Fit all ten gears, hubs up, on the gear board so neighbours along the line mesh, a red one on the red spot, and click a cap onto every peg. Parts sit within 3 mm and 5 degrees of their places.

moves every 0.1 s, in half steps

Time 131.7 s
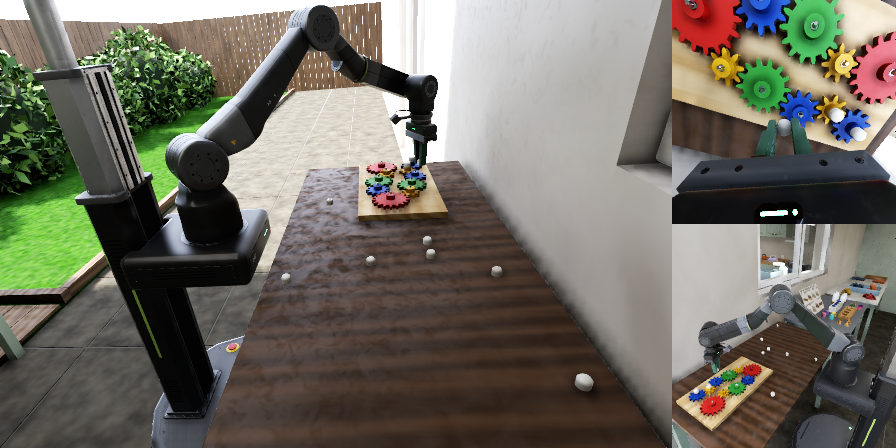C526 R560597545500600500464500593020e486495511

R483526532
R492520511502498500500
hold
hold
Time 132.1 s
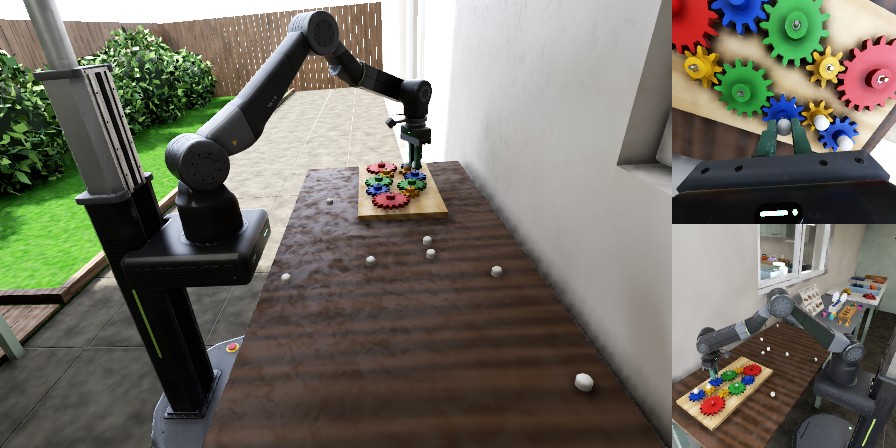C526 R558601549500600500462500593020e486498514

hold
hold
R498508498
R498518498
R498522498
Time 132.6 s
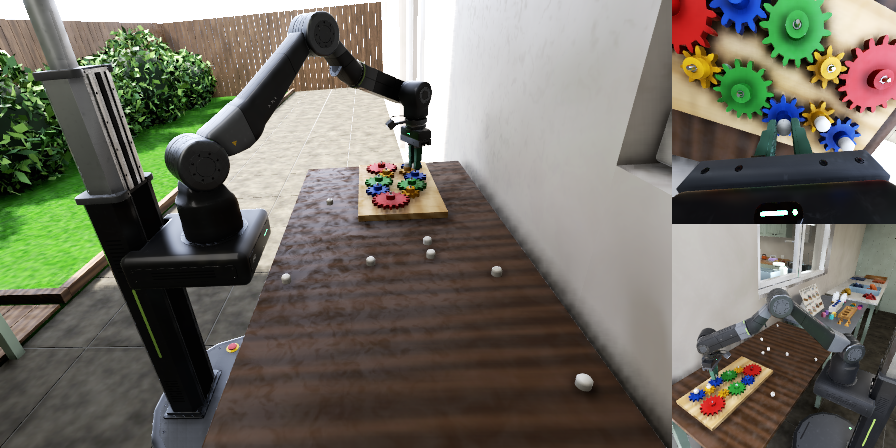C526 R558603549500600500462500593020e486498514

R498522498
R498520498
R498518498
R498518498
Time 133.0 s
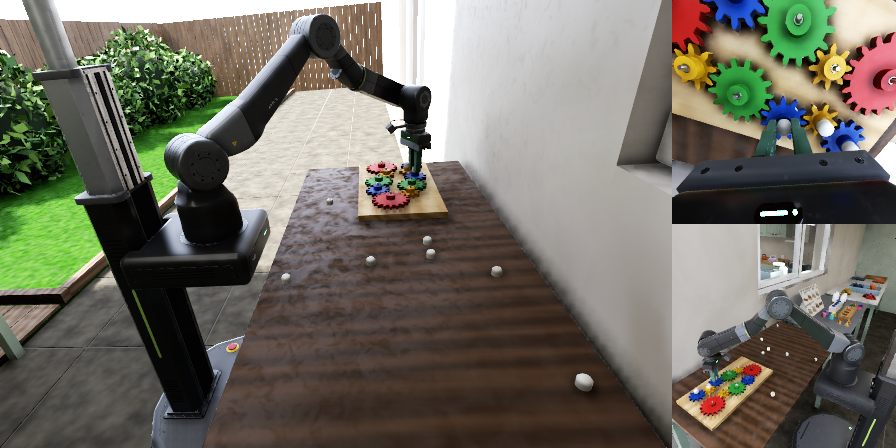C526 R558605549500600500462500593020e487500514

hold
R498508500
R498498498
R498496498
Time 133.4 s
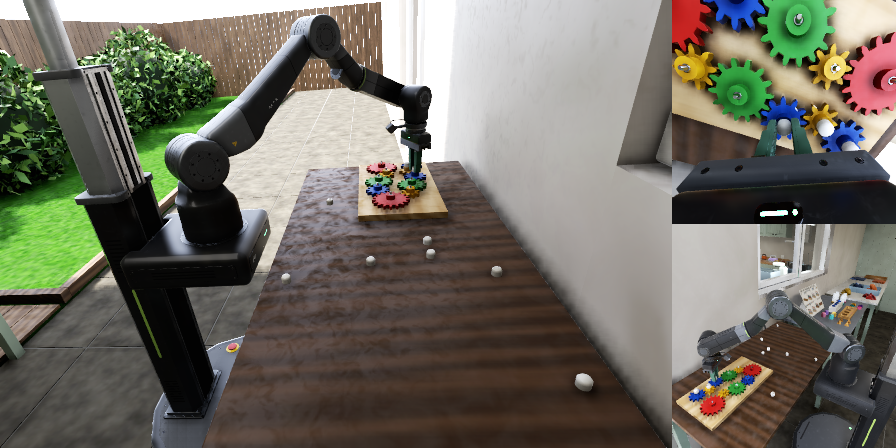C526 R558605549500600500462500593020e487500514

hold
hold
R498496498500500500518
hold
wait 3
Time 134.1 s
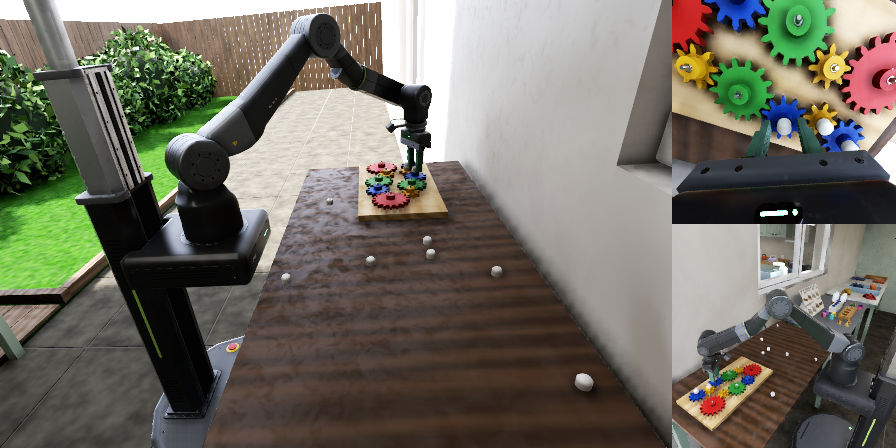C526 R558604549500600500462500593038e486499514

hold
hold
hold
R499478496
R500458484500502500500
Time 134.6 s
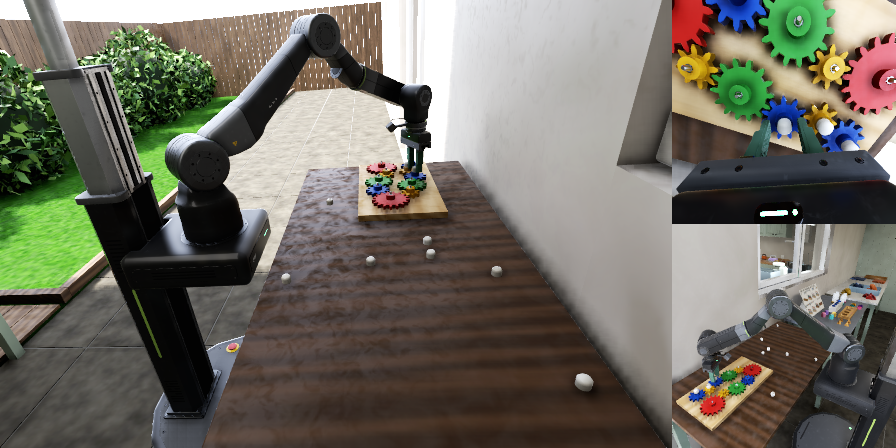C526 R558603549499600500462500593038e486498514

R505456448502508500500
R512470411500510500500
R515486389500512500500
R515496387500512500500
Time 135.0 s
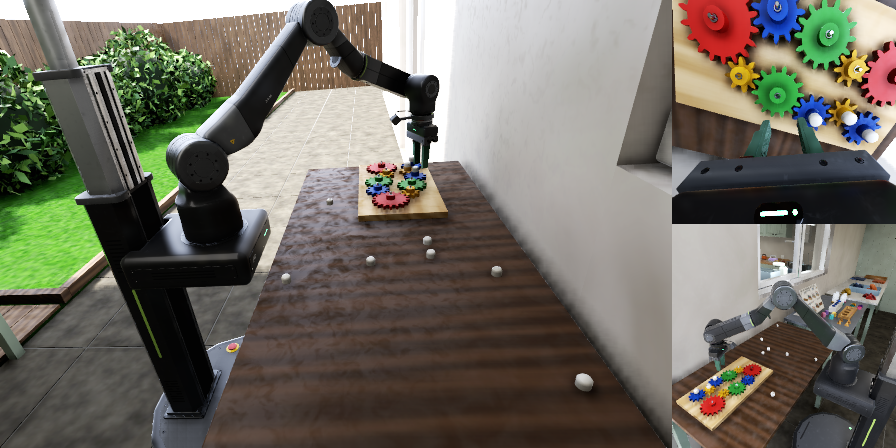C526 R560596533500600501468499595038e486491504

R515500387500512500500
R515500387500512500500
R515500387498512500500
R515500387498510500500
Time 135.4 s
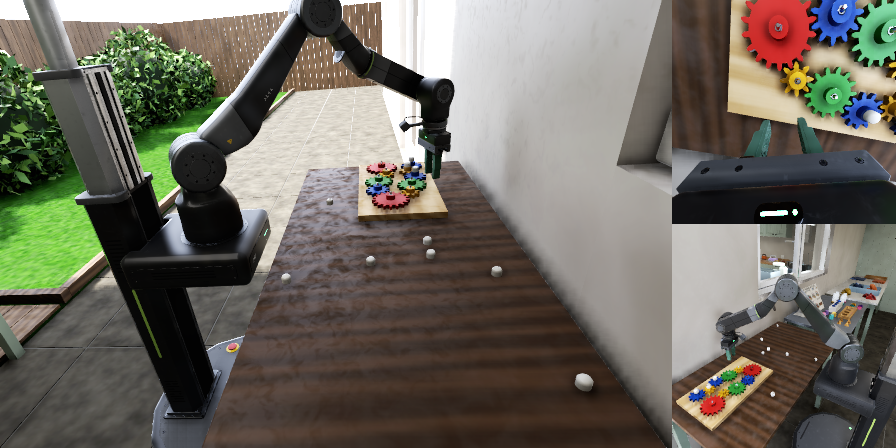C526 R564596509499600501477499597038e489487492

R515500387500510500500
R515500387500512500500
R515502387498512500500
R515502387498512500500
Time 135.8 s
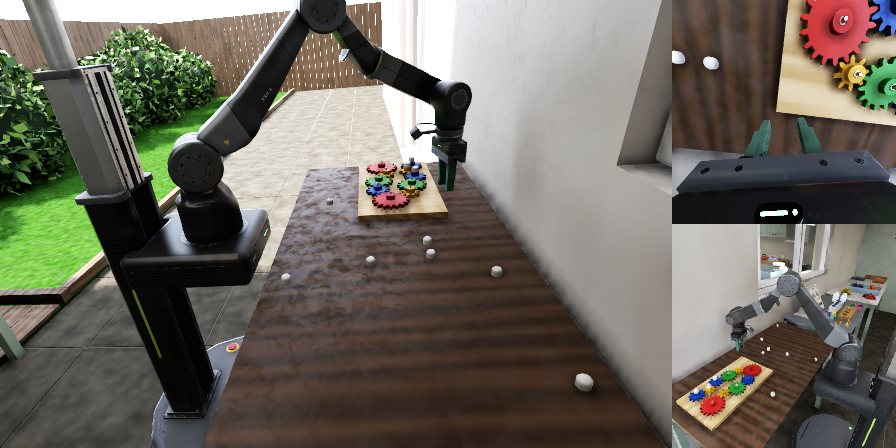C526 R568596485499600500485500599038e492485480

R515500387500512500500
R515500389500512500500
R515502389500512500500
R515502387498512500500
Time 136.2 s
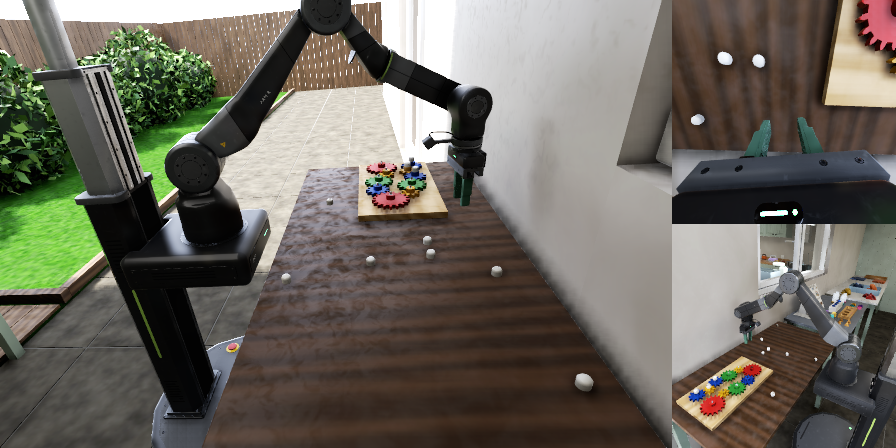C526 R571596461499600501494499600038e495486468

R515502387498512498500
R515502389500512498500
R515508389500512500500
R517518391498510500500
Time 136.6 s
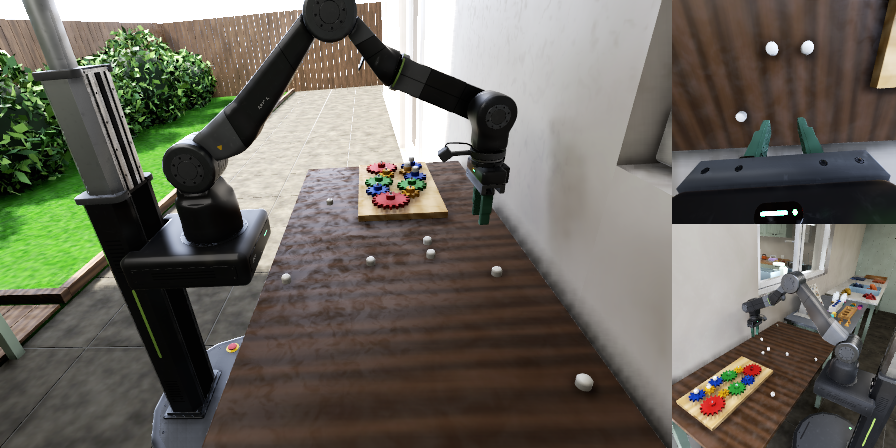C526 R575597436500600501503499600038e499490455

R516534397498510500500
R512548409500512500500
R506552440500510500500
R502544472498506500500
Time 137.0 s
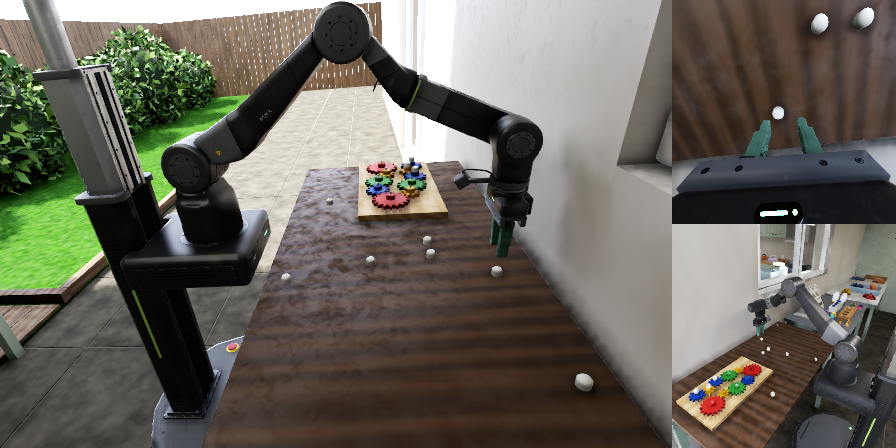C526 R578606418499600501511499599038e504499445

R499526492
hold
hold
hold
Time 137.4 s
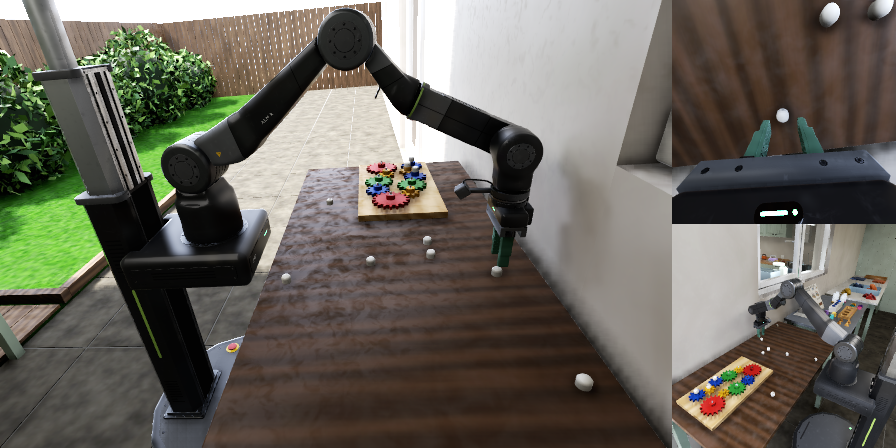C526 R578609416499600500512500599038e505501444

hold
hold
R499500504
hold
hold
